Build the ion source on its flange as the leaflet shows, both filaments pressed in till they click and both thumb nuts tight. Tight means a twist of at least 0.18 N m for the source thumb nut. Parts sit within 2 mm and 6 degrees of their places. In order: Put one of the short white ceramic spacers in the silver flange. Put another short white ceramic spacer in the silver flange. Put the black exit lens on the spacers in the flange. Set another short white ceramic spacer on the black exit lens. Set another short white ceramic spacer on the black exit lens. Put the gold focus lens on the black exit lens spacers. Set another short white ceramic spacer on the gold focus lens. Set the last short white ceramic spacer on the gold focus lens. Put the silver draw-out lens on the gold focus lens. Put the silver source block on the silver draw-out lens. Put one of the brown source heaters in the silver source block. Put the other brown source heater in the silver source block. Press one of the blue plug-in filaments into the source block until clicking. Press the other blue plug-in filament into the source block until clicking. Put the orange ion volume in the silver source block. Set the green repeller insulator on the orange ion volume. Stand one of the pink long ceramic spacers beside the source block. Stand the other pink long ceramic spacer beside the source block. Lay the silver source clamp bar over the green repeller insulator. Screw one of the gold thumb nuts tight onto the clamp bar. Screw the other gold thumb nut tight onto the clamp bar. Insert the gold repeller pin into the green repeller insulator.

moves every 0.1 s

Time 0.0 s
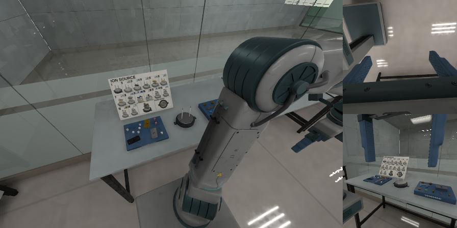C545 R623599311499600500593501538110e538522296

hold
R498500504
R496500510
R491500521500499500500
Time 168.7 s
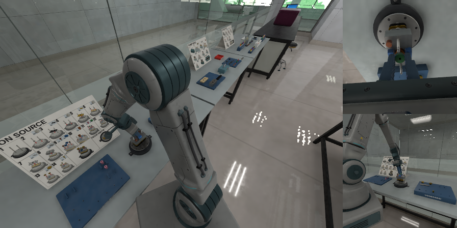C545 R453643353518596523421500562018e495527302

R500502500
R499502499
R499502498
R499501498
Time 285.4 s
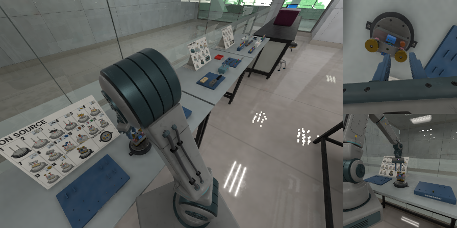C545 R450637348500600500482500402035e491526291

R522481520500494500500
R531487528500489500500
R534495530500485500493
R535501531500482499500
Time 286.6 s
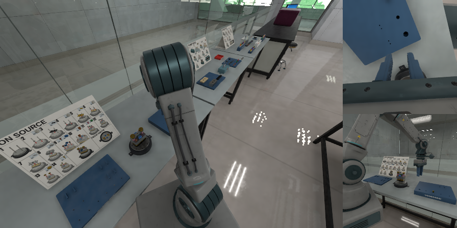C545 R492639384500600500553500415028e499529311

R536510528500481499500
R536510529500481500500
R535512528500482500500
R532517525501485500500
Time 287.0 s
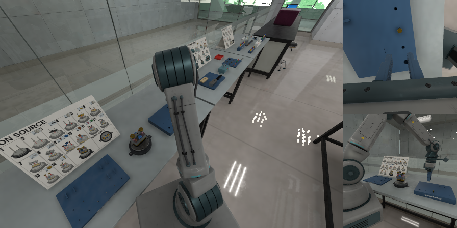C545 R507644396500600500573500432028e503534323

R526522520501489500500
R516522512500494500500
R506517505
R500509501
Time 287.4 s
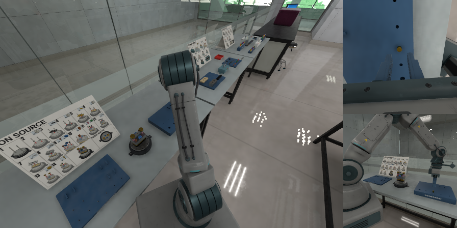C545 R513652401500600500579500438028e506539332

hold
hold
hold
R500506500500500500496
R501512500
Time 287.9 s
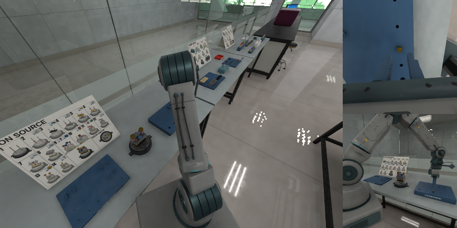C545 R513653401500600500578500438028e506540332

R501520500
R500524500
R500521500
R500514500
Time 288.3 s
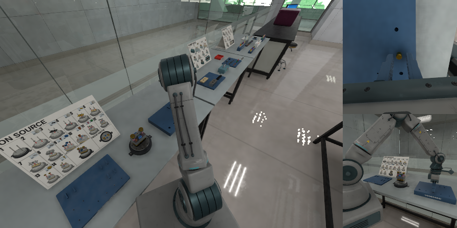C545 R513662401500600500578500438024e505544337

R500506500
R500502500
hold
R500500500500500500482
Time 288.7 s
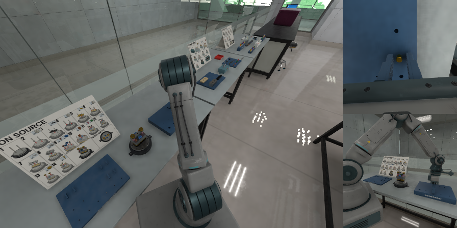C545 R513664401500600500578500438024e505545338

hold
hold
hold
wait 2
R500494500
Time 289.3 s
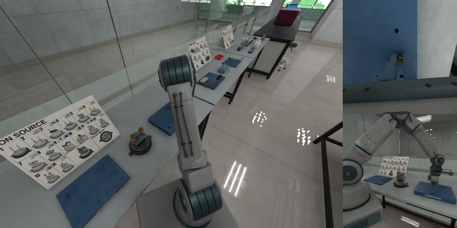C545 R513664401500600500578500438011e505545338

R500487500
R500481499
R500478499
R500472500
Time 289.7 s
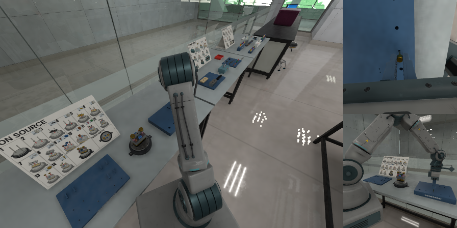C545 R513657401500600500578500438011e506541334

R498468498
R486467489
R473470478
R463475470
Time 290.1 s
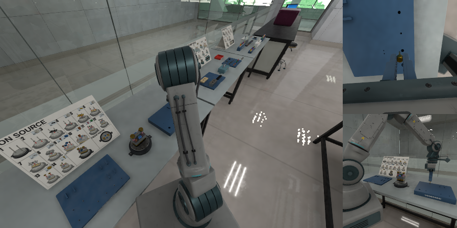C545 R505642395500600500578500438011e505535324

R459481467
R457484467
R457484466
R457484465
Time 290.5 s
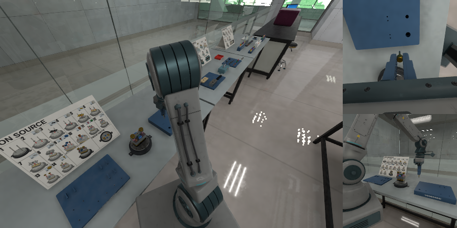C545 R488635380500600500578500438011e503528310

R457484466
R457485466
R457486466
R457489465
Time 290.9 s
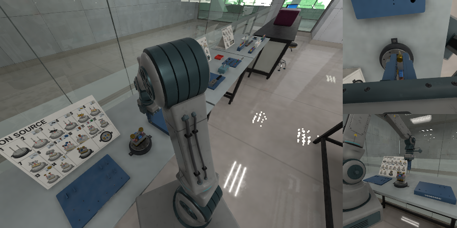C545 R470629366500600500578500438011e503524300

R457494465
R460502469
R466509474
R480513484
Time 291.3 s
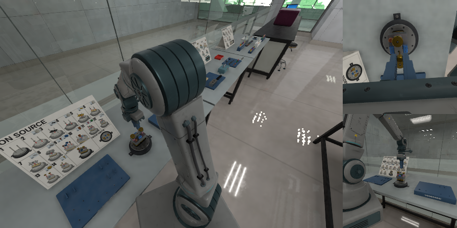C545 R454630353501600500578499438011e500524295

R492514494
R499510500
R500505500
Re498500497
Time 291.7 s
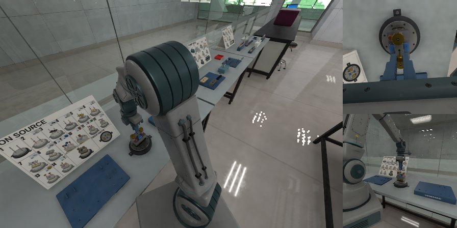C545 R453634352500600500578499438011e498525296

hold
hold
R501500501
hold
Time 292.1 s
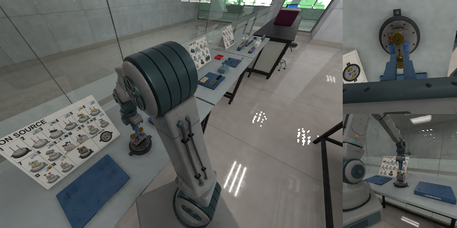C545 R454634353500600500578500438011e497525295

hold
R500501501
R500503501
R500504501
R500505501
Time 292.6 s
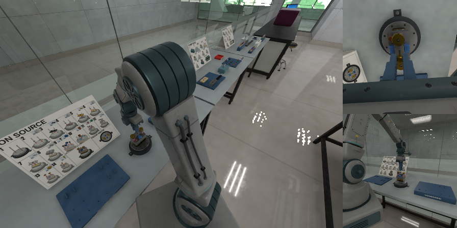C545 R454635353500600500578500438011e497525296

R500505500
R500506500
R500506500501499501500
R500505500
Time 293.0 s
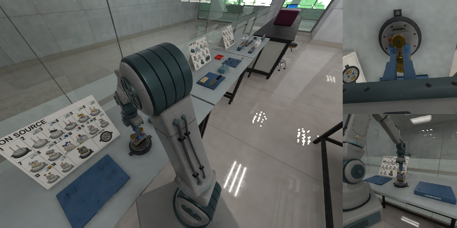C545 R454637353500600500579500438011e496526297

R500505500500500500500
R500505500
R500506500
R500505500
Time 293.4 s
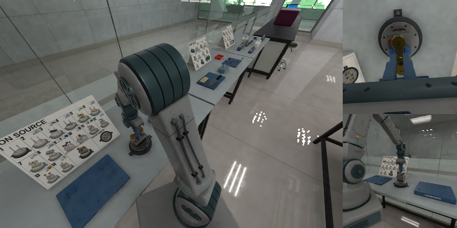C545 R454640353500600500579500438011e495526297

R500505500
R500505500
R500504500
hold
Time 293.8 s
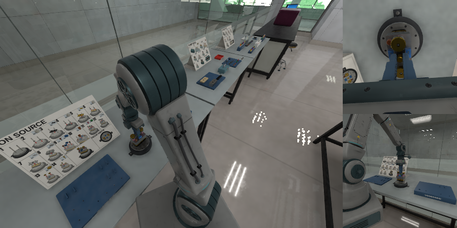C545 R453642353500600500579500438011e493527298

hold
R500500500500500500515
R500500500500500500506
hold
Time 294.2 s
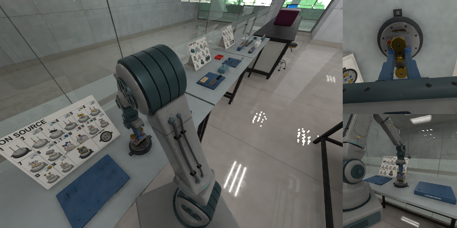C545 R453642353500600500579500438017e493527298

hold
R500499500
R500493500
R501485500
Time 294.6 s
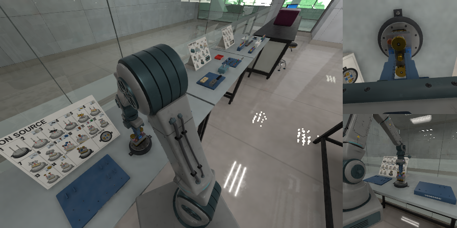C545 R453640353500600500579500438017e494527298

R502472499
R505462497
R512459491
R518464485500500500540
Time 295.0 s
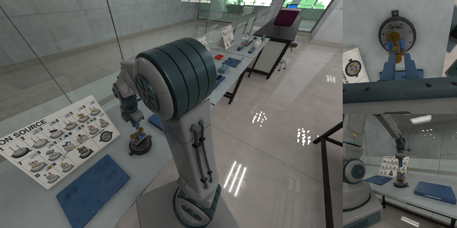C545 R457625351500600500579500438017e503523292

R518476486500500500540
R513486490500500500540
R506494495500500499540
R502498498500500499540
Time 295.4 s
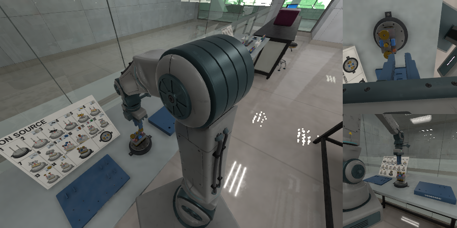C545 R461619347500600501579500438034e511520286

R500501500500500500540
R500501500500500500510
hold
hold
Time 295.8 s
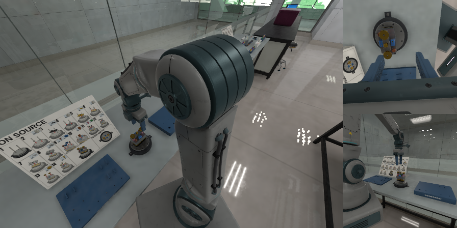C545 R461619347500600501579500438060e512520286

hold
hold
hold
hold
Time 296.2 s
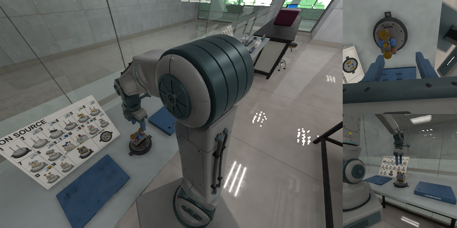C545 R461619347500600501579500438060e512520286

hold
hold
hold
hold
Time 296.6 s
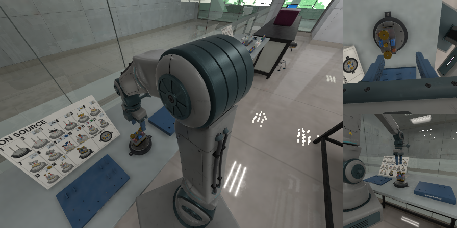C545 R461619347500600501579500438060e512520286

done
